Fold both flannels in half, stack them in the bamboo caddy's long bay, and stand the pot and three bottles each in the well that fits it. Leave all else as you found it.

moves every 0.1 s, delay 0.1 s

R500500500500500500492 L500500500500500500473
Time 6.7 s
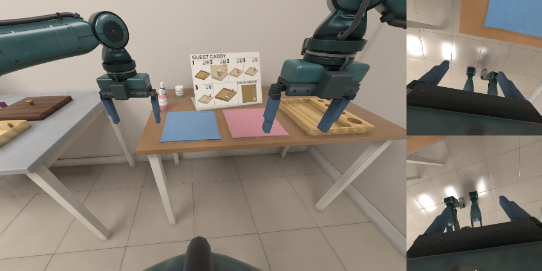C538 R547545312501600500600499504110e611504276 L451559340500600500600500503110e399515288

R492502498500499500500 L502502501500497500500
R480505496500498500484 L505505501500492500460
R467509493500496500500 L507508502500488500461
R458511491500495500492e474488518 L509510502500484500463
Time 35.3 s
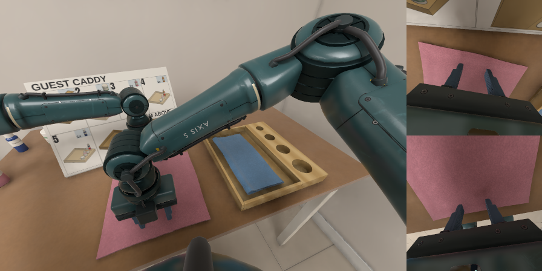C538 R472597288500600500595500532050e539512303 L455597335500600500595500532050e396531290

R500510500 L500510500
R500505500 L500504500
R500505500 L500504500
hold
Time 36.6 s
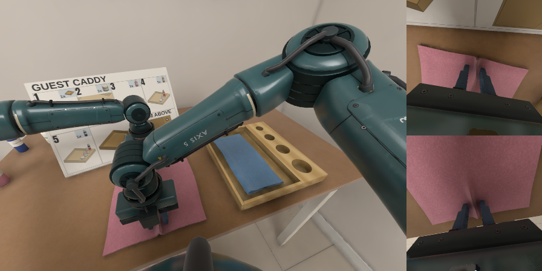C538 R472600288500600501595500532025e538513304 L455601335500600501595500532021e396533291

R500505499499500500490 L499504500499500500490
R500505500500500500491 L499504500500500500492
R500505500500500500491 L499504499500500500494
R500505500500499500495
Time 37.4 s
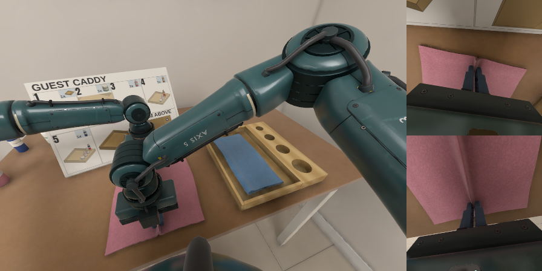C538 R472600288500600500595500532005e538513304 L456601335500600501595499532006e395533291

R500505500500500500490
hold
hold
hold
R500500500 L499499499
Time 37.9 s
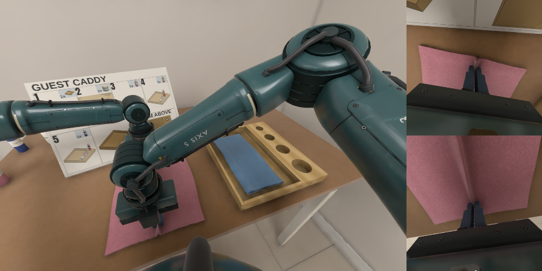C538 R472600288500600500595500532004e538513304 L456601335501600501595499532005e395533291

R500492500 L499491499
R500480500 L499479500
R500467500 L500467500
R501459501 L501459500
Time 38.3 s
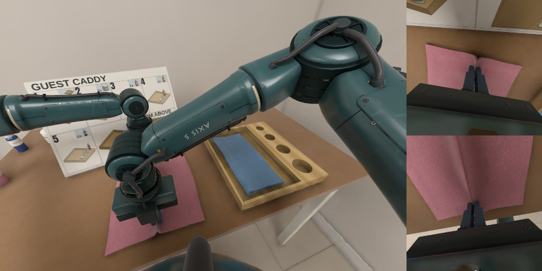C538 R472594288500600500595500532004e540512304 L455595335500600500595500532004e395531290

R502455501e511479492 L502455501e503479497
R505455502 L505455502e507477499
R510456503 L510455503
R515459505 L515458505
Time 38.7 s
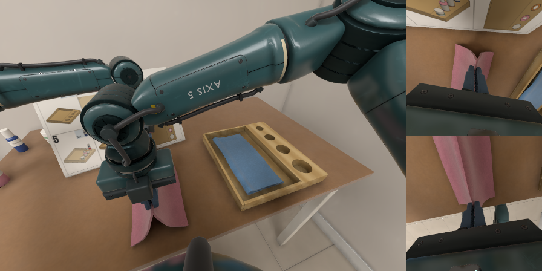C538 R473576288500600500595500532004e545503301 L457576336500600500595500532004e397523289

R518463507 L519462506
R517470506 L518470505
R514478505 L514477504
R509487503 L509486503
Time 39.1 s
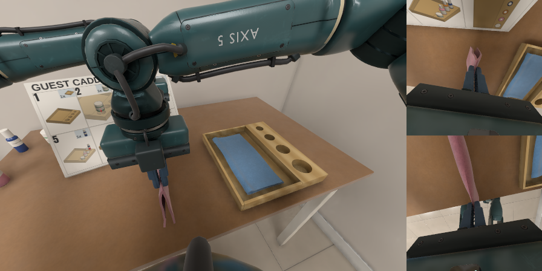C538 R480561290500600500595500532004e554498299 L464561338500600500595500532004e404516292

R504494501 L504494502
hold
hold
hold
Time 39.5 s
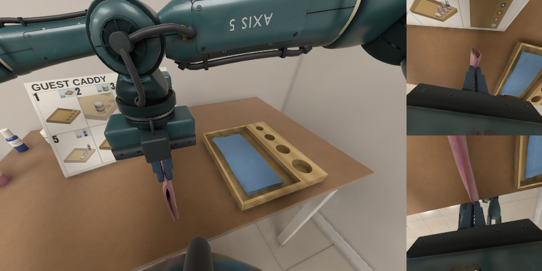C538 R482558291500600500595500532004e557498298 L466558338500600500595500532004e407514293

hold
hold
hold
hold
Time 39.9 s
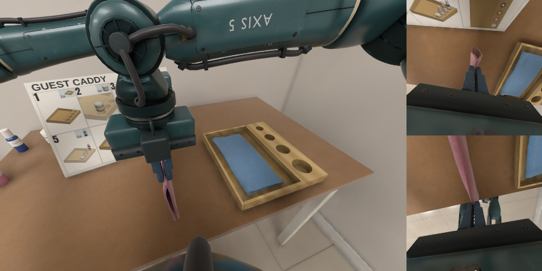C538 R482558291500600500595500532004e557498298 L466559338500600500595500532004e407515293

hold
hold
hold
hold
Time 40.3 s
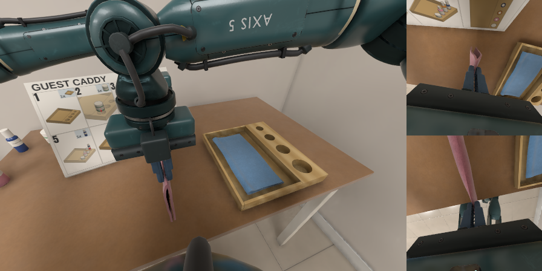C538 R482558291500600500595500532004e557498298 L466559338500600500595500532004e407515293

hold
hold
hold
hold
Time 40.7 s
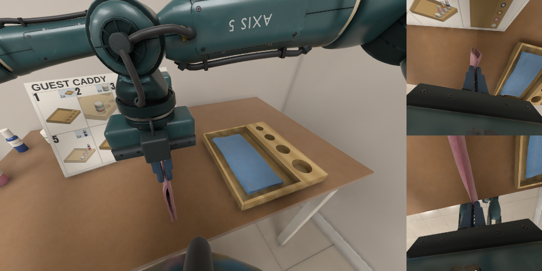C538 R482558291500600500595500532004e557498298 L466559338500600500595500532004e406515293

hold
hold
hold
hold
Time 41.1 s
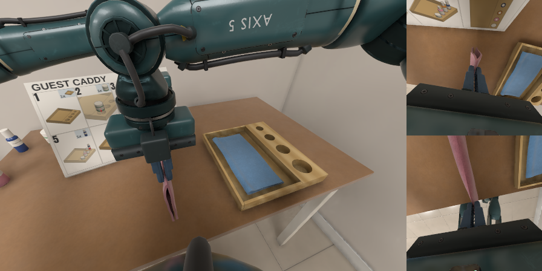C538 R482558291500600500595500532004e557498298 L466559338500600500595500532004e406515293

hold
hold
hold
hold
hold
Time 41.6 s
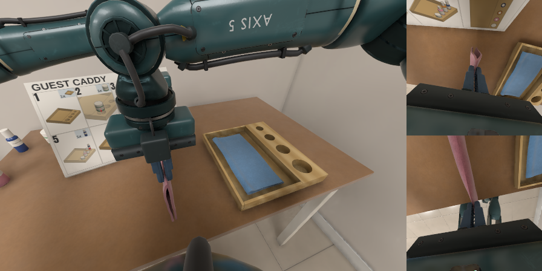C538 R482558291500600500595500532004e557498298 L466559338500600500595500532004e406515293

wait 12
B500499500
B501496500
B503491500
B505484500
B507479500
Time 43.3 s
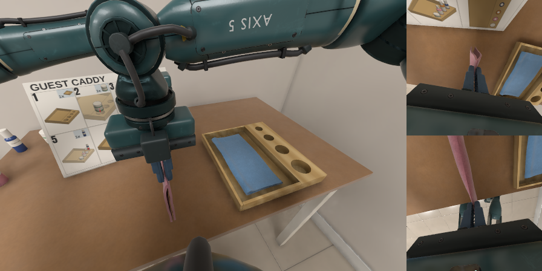C538 R482558291500600500595500532004e557498298 L466559338500600500595500532004e407515293

B508474500
B510471500
B511467500
B511465500
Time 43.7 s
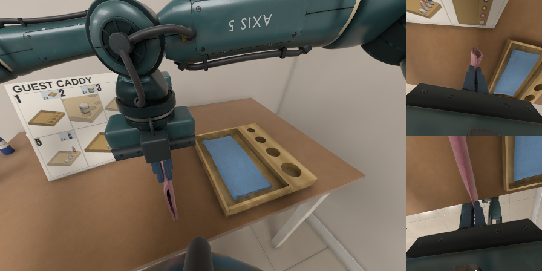C538 R482558291500600500595500532004e557498298 L466559338500600500595500532004e407515293

B511464500
R500500500 B512464500
B512464500
L500500500 B511466500
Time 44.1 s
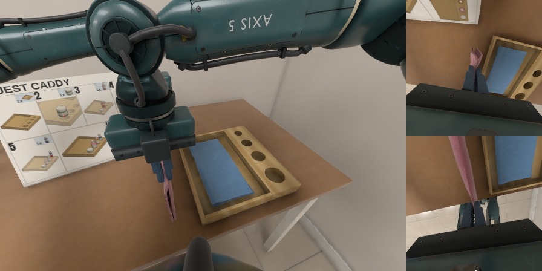C538 R482558291500600500595500532004e557498298 L466559338500600500595500532004e407515293

B509469500
B508473500
B507478500
B506483500
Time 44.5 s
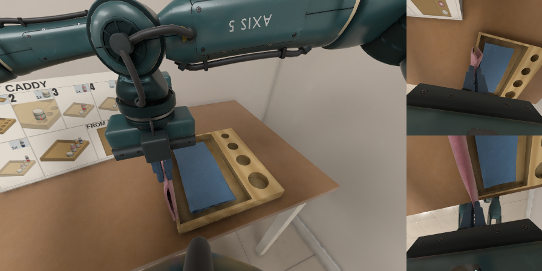C538 R482559291500600500595500532004e557498298 L466559338500600500595500532004e406515293

B504489500
B502494500
hold
hold
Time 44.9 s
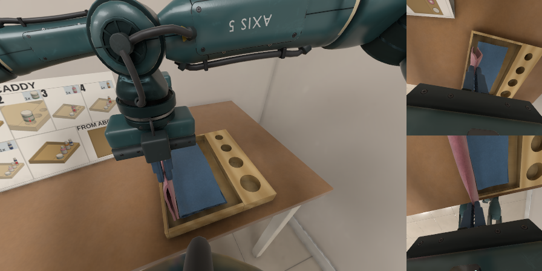C538 R482559291500600500595500532004e557498298 L466559338500600500595500532004e406515293

hold
hold
hold
hold
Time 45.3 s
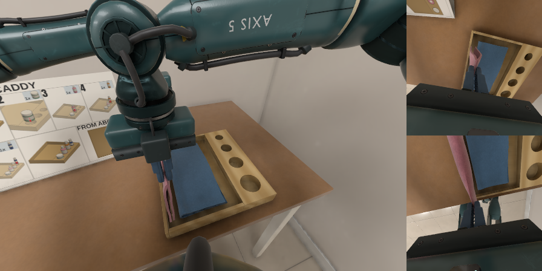C538 R482559291500600500595500532004e557498298 L466559338500600500595500532004e406515293

hold
hold
hold
hold
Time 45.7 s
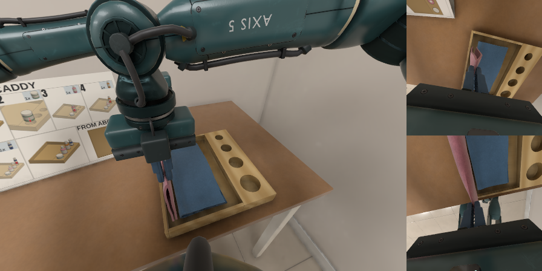C538 R482559291500600500595500532004e557498298 L466559338500600500595500532004e406515293

hold
hold
hold
hold
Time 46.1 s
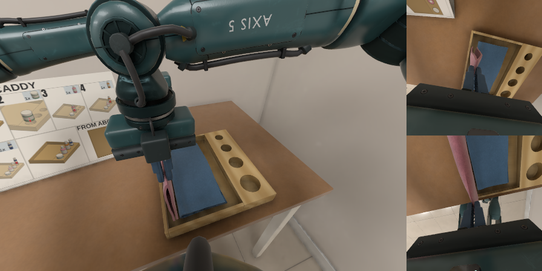C538 R482559291500600500595500532004e557498298 L466559338500600500595500532004e406515293

hold
hold
hold
hold
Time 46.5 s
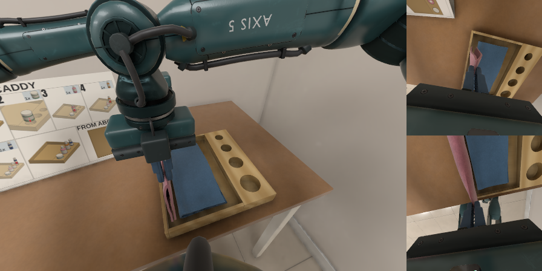C538 R482559291500600500595500532004e557498298 L466559338500600500595500532004e406515293

hold
hold
hold
hold
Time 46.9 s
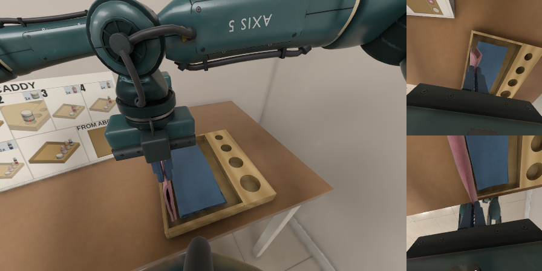C538 R482559291500600500595500532004e557498298 L466559338500600500595500532004e406515293

hold
hold
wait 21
R500506504 L500505504
R501512508500499500500 L500512508500499500500
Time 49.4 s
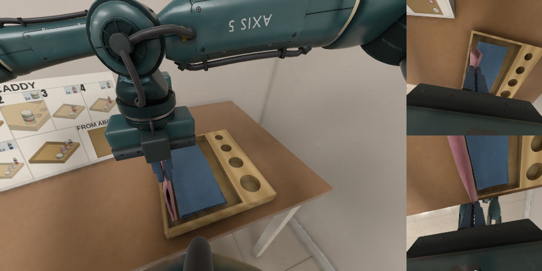C538 R482559291500600500595500532004e557498298 L466559338500600500595500532004e406515293

R504519512 L503520512
R509524513500499501500 L507523513500499501500
R515526511499500503500 L515526512499500503500
R521527510499500505500 L521527510499500504500
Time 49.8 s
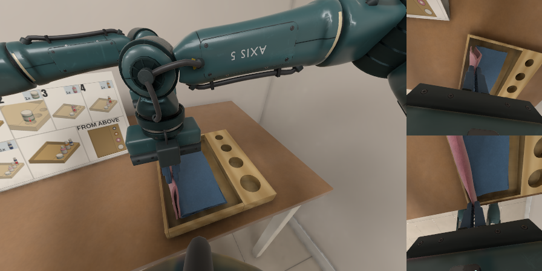C538 R485567296499600499594501533004e559502301 L468567343499600500594501533004e409518296

R525526509498500506500e534516504 L524526509498500506500
R526525508498500507500 L525525509498500508500
R525524508498500508500 L526523509498500508500
R525524508497500508500 L525523508498500508500
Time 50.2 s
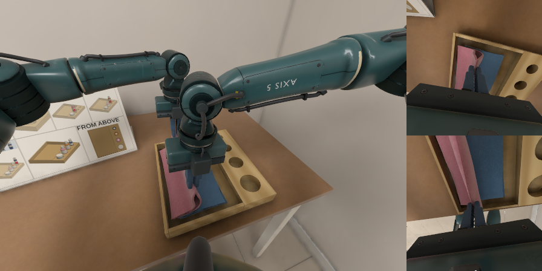C538 R495578300489599497594511533004e573509303 L478578347489599496594511533004e422522302

R524522508497500508500 L523521508498500508500e542509508
R523520507497500508500 L522521508497500508500e545511506
R521518506498500508500 L521518507497500508500e544513503
R518516506498500507500 L518516506498500507500e540513501
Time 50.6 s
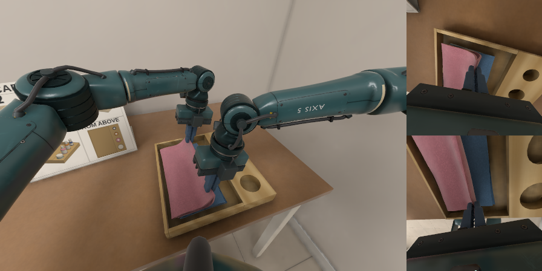C538 R504587304478597492592524532004e589519302 L488587351478597491592524532004e440527306

R514513504498500505500 L514512505499500505500
R510509503499500503500 L510509503500500504500
R505505502499500502500 L505505502
R502501501 L501501501500500501500
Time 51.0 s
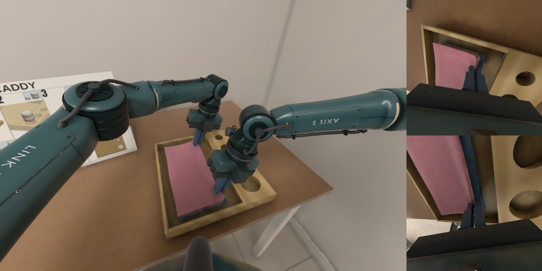C538 R510592306471595490590530532004e598526299 L493592353471595490590531532004e454532306

R500500500500500500500
hold
hold
R500499500500500500522 L500500500500500500522
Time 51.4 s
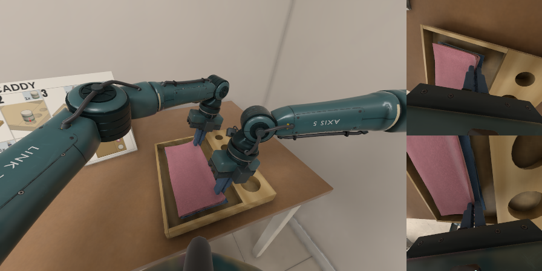C538 R510592306471595490590531532004e599526298 L493592353471595490590531532004e455532306

hold
hold
hold
R500499500 L500499500
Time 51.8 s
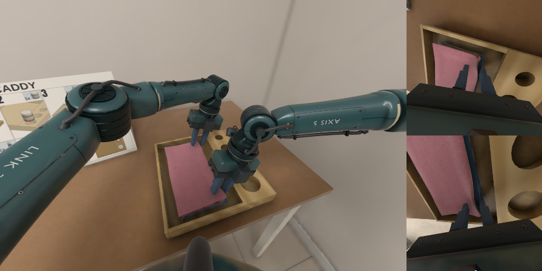C538 R510592306471595490590531532026e599526298 L493592353471595490590531532026e455532306

R502492501501500498500 L502492501501500498500
R504484502502500495500 L504484501501500495500
R504480502502500494500 L504480501502500494500
R504481502501500494500 L505481501502500494500
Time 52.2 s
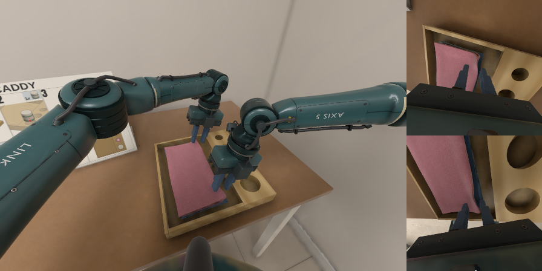C538 R511588306475597492591526532026e598524298 L494588353475596491591526532026e454530306

R503489501e497487498 L503488501
R501496500e498493499
Re500499500
hold
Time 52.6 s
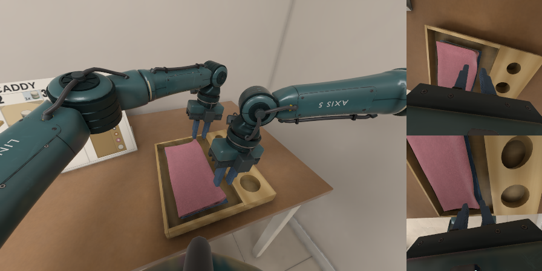C538 R512584306479598492592522532026e597519297 L495584353479598493592522533026e452528306

R500500500501500500500 L500500500
hold
B499502498
B497507493
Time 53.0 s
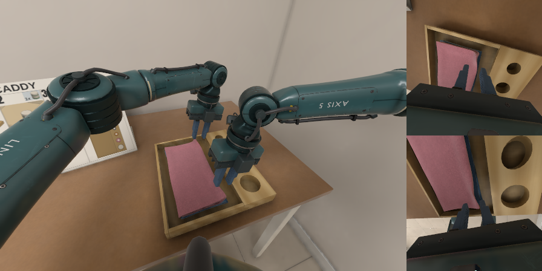C538 R512584306479598493592522533026e597519298 L495584353479598493592522533026e452528306

B493513485
B490520478
B487526471
B485531467
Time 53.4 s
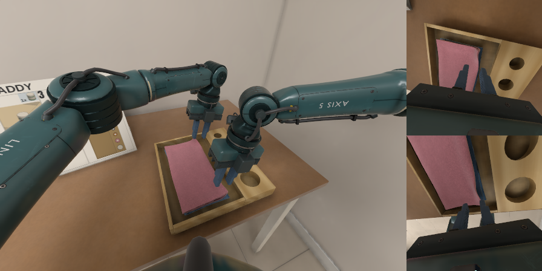C538 R512584306479598493592522533026e597519299 L495584353479597493592522533026e452528306

B484534463
B484535461
B484534461
B484533463
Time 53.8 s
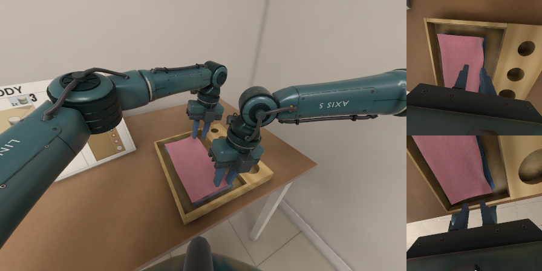C538 R512584306479598493592522533026e598519300 L495584353479598493592522533026e452528306

B485530467
B488525473
B490520478
B494513485
